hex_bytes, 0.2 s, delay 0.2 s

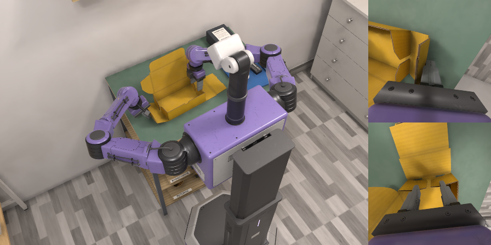R -23 1403 1257, -1 100 0, 53 1 -84, 50. L -269 1435 1096, 28 94 18, -80 33 -51, 0. Base. Camera 1475, -5 81 59, 100 6 0

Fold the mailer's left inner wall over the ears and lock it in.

80080080080080080071C8007FD7FC800800800F25800800800
